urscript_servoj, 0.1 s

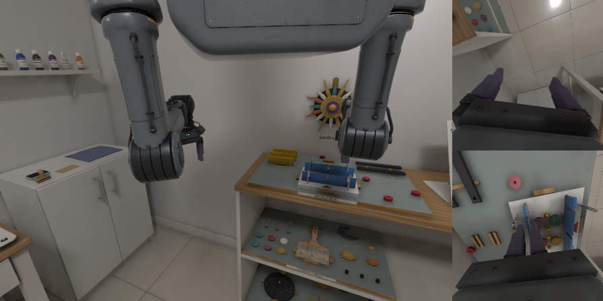R joints -3 -3 31 102 -5 -98 -86, 358 -428 108, 0 0 -100, -86 51 0, 14. L joints -11 -4 -2 115 -16 -105 46, 359 200 148, 0 0 -100, -50 87 0, 94. Torso joints 615. Base. Camera -425 118 456, 94 -8 -33, -9 -99 -4
servoj([-0.0582, -0.0502, 0.5466, 1.7849, -0.0855, -1.7133, -1.5034]) # right
rq_move(216) # right
servoj([-0.1958, -0.0647, -0.0288, 2.0064, -0.2738, -1.8245, 0.8027]) # left
rq_move(0) # left
set_torso([0.615])
set_base([0.000, 0.000, 0.0000])

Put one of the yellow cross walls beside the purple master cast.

servoj([-0.0515, -0.0503, 0.5497, 1.8124, -0.0877, -1.7501, -1.5044]) # right
